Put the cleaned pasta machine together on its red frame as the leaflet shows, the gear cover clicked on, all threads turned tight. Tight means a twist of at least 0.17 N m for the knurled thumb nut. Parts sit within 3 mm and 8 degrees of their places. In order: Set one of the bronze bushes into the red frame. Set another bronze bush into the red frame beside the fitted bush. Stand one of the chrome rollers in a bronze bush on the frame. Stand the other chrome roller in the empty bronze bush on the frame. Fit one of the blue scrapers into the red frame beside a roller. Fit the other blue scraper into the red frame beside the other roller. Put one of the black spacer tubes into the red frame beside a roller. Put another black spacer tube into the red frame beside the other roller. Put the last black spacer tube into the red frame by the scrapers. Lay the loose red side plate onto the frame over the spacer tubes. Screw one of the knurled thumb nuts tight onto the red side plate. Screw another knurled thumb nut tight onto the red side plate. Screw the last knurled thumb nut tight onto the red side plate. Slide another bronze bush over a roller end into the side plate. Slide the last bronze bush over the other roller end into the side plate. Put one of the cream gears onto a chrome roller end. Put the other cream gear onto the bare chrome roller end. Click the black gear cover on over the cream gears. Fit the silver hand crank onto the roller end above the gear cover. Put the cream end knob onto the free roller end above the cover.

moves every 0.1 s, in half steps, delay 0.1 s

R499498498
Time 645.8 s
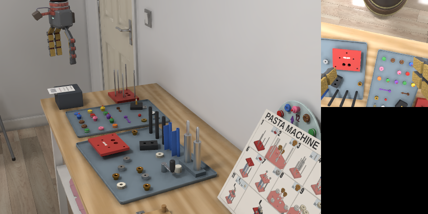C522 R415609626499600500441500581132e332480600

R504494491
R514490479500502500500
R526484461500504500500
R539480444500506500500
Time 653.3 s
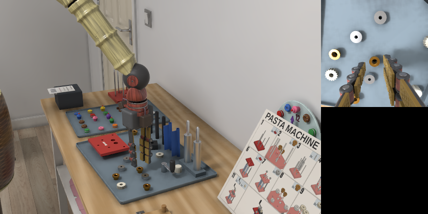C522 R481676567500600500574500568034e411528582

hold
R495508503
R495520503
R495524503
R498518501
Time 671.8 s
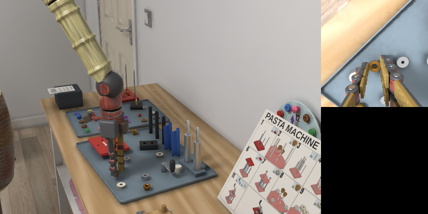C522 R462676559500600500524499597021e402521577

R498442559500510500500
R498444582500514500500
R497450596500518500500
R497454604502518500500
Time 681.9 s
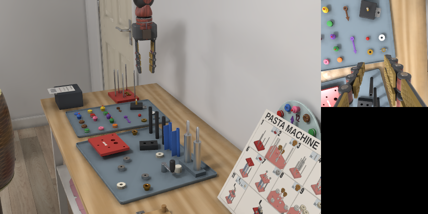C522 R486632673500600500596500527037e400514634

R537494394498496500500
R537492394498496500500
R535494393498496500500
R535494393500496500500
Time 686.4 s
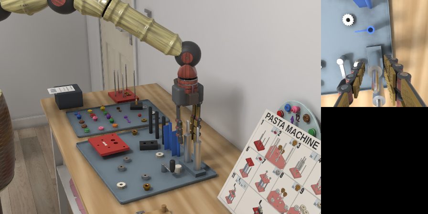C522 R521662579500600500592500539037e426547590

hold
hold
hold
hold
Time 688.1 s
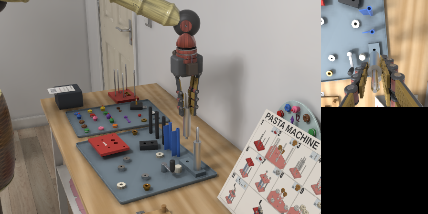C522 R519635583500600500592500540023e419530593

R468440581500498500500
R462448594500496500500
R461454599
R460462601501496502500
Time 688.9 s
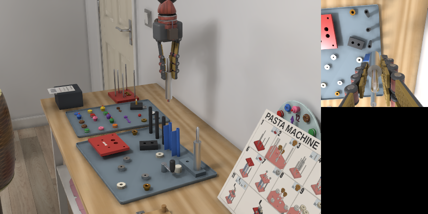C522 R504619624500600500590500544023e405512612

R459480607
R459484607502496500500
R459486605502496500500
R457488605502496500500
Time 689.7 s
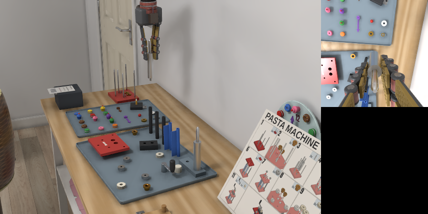C522 R487615670500600499587500549023e395508632

R457496607502496500500
R459498605502496500500
R459500605502496500500
R459500605502496500500
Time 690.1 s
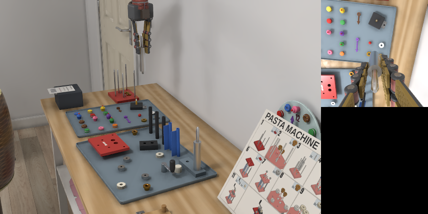C522 R479615693500600499586500552023e392510643

R457500605502496500500
R458504603502496500500
R460504603502496500500
R460508601
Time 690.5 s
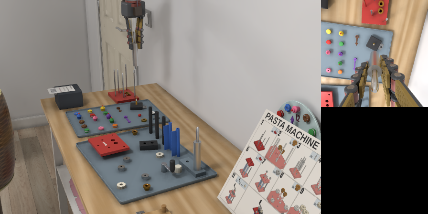C522 R470617716500600499584500554023e390515654

R460512601502496500500
R461514599
R459518597502496500500
R464522586
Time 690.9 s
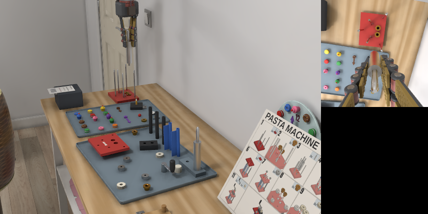C522 R463620736500600499583501556023e389521663

R472528569
R483538545502498500500
R490552522
R495570505
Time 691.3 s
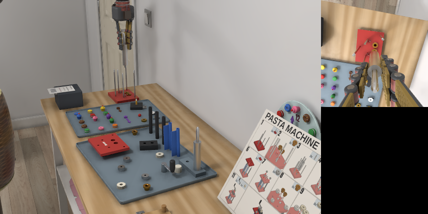C522 R458630750499600499582501557023e389532674

R499586498
R499590498500500498500
R499580498
R499560498
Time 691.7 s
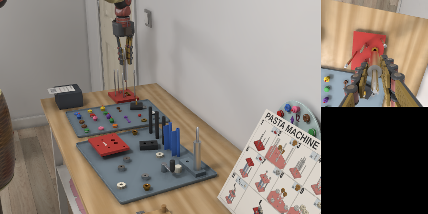C522 R457649751500600499582501557023e391541677

R499538496
R498520493
R499504496
hold
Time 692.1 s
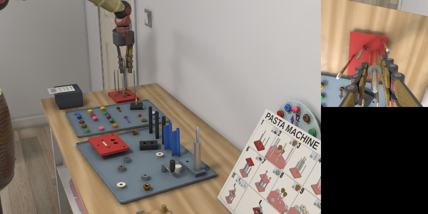C522 R457656751500600500582500557023e392544678

hold
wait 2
R500494494
R502494492
hold
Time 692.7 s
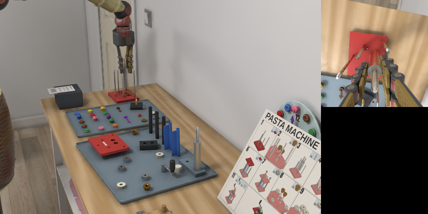C522 R458656750500600500582500557023e392544678

R499494496
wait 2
R499496496
R499502496
R499506496
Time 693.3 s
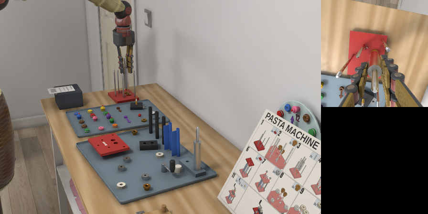C522 R458656750500600500582500557023e392544678

R499508496
R499506498
R499506498
R499506498
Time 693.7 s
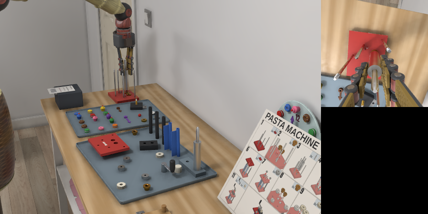C522 R458658750500600500582500557023e392546678

R499506496
R499506496
R499506496
R499504498
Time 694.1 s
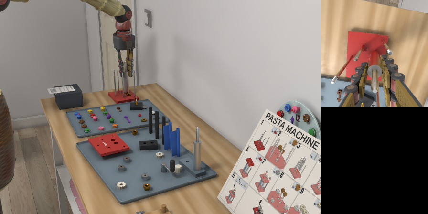C522 R458661750500600500582500557023e392547678

hold
hold
R499498496500500500513
hold
hold
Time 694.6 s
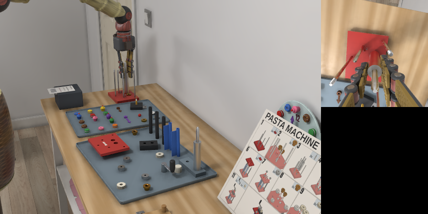C522 R458661750500600499582500557023e393548678

hold
hold
R499496498
R499490498
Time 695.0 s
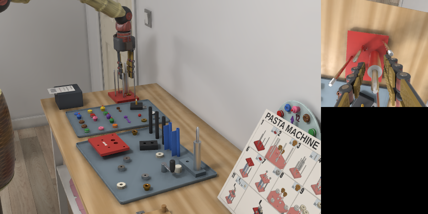C522 R458662750500600499582500557036e393548679

R499474498
R499454496
R499432496
R497420495
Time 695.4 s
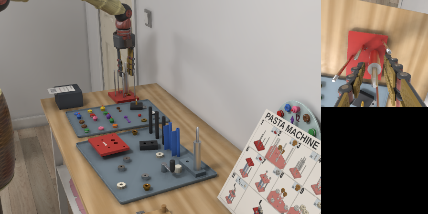C522 R458656750500600500582500557036e392543677

R497416495
R499426489
R508440477
R515454456500502502500
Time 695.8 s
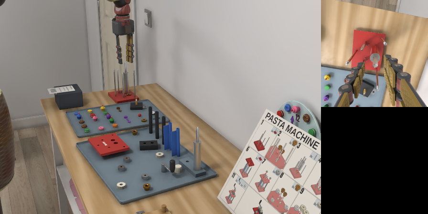C522 R458640749500600500582500557036e390534674

R525462432
R532468413500504500500
R535474400500504500500
R537478394500504500500
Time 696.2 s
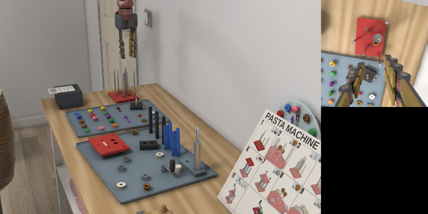C522 R464633734500600500583500556036e391525664

R539482392500504500500
R537484392498504500500
R539486392498504500500
R539488392498506500500
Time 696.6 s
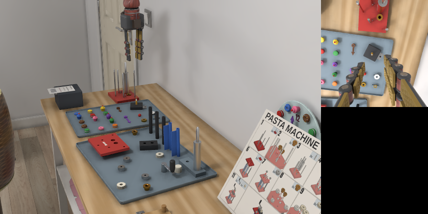C522 R472629712500600500585500553036e394518652

R540492390
R539492392500504500500
R539492392500504500500
R538492390498506500500
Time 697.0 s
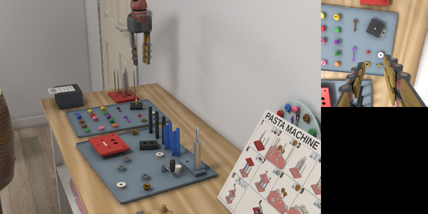C522 R480628692500600500586500551036e396515643

R538496390
R537496392498504500500
R539496394500504500500
R539496394500504500500
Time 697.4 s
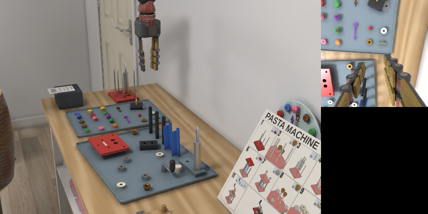C522 R490628666500600500588500547036e401513630

R537496394498504500500
R537498394498506500500
R537498394
R537500394498504500500
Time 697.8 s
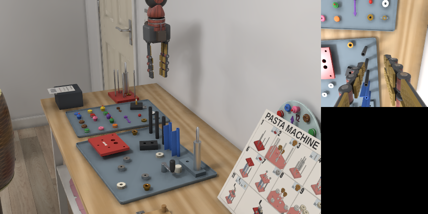C522 R498628643499600501590500544036e405515619

R537500394499504498500
R536500396499506498500
R536498396
R536500396498504500500
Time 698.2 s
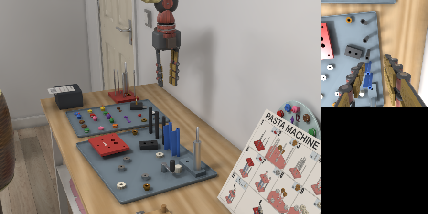C522 R507629620500600500591500541036e410519609

R536502396498504500500
R536504396498506500500
R536504396
R534506395500504498500
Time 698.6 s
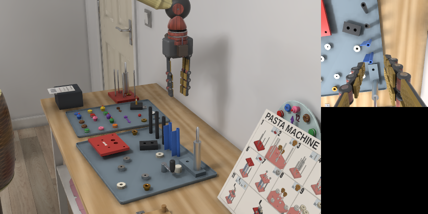C522 R516630597499600500593501538036e417527598

R536506396500504498500
R533508399498504500500
R531510411498504500500
R524512430499504498500
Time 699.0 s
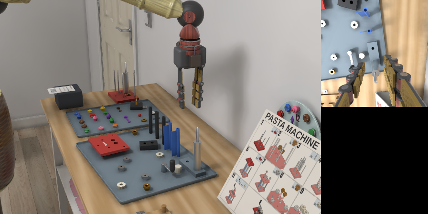C522 R524633575499600501594501535036e423539587

R515514450
R508516469
R501520486
R499520498
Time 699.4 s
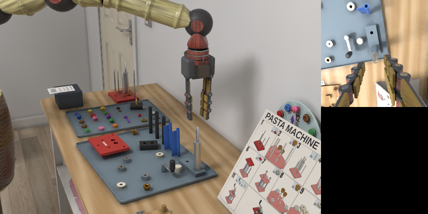C522 R528637565500600500594500534036e426546583

hold
hold
hold
R494496500
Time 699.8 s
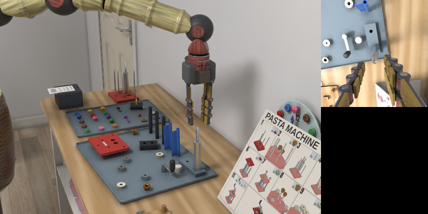C522 R528639565500600500594500534036e426546583

hold
hold
R493496504
R492496506
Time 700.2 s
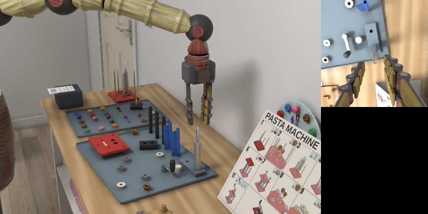C522 R528640565500600500594500534036e426546583

R493496504
hold
hold
R496508499
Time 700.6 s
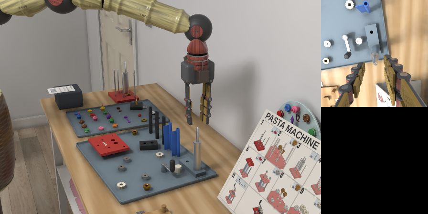C522 R527640566500600500594500534036e426545583

R496522499
R496538499
R498544500
R498552500
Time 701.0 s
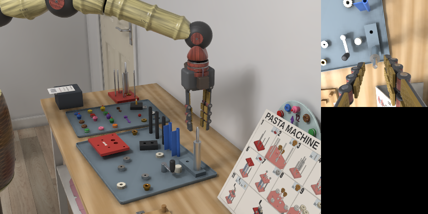C522 R528647565500600500594500534036e427550583

R496554501
R496552501
R496540501
R496530501
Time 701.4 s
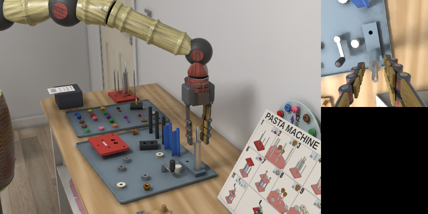C522 R528659565500600500594500534036e428556583

R496516501
R496506501
hold
hold
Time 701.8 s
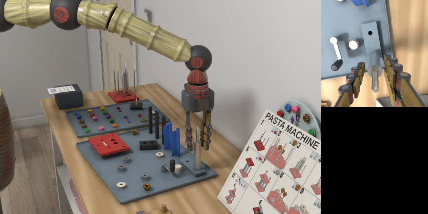C522 R528662565500600500594500534036e429558583

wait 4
R496494499
hold
hold
hold
R496496501500502500481
hold
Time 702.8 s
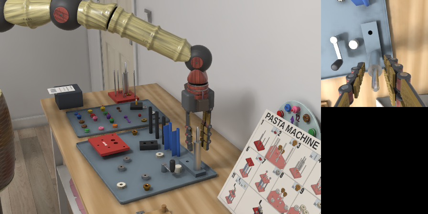C522 R528662565500600500594500534036e429558583

R496496501500500500500
hold
hold
hold
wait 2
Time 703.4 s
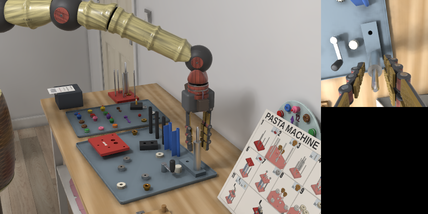C522 R528662565500600500594500534034e429558583

hold
hold
hold
hold
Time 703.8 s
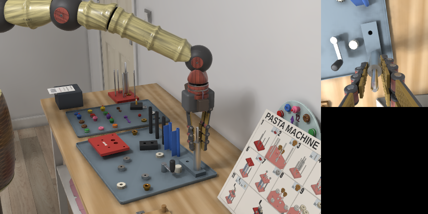C522 R528662565500600500594500534023e429558583

R496486501
R496472501
R496450501
R496430501
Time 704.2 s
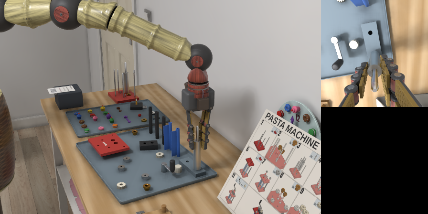C522 R528659565500600500594500534023e428555583

R494416507
R489412518
R483414537
R476420556
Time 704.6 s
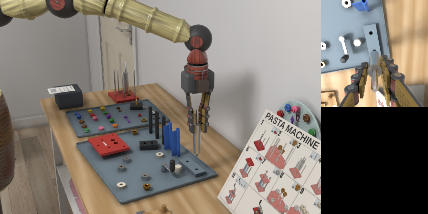C522 R527643568500600500594500534023e425543585

R468430572
R465438584500502500500
R463446590
R462452594
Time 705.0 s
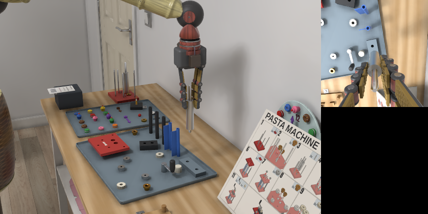C522 R522630581501600500594499533023e420531592

R460458595501502502500
R459462597
R459466599
R461468599
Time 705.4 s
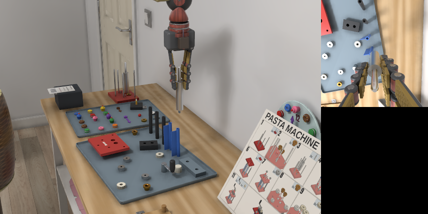C522 R513621604500600500595500532023e411518604

R459470599502502500500
R458474601
R458476601
R460478601500502500500
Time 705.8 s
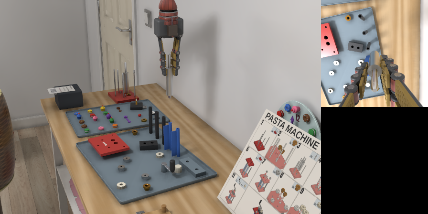C522 R505616626500600500595500531023e404512614

R460480601
R458482601
R458484601
R458486601502502500500
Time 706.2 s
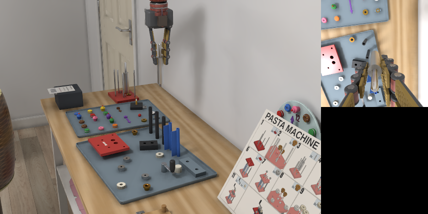C522 R497613648500600499595500530023e399508623

R458486603
R458488603
R458490603
R460492601502502500500
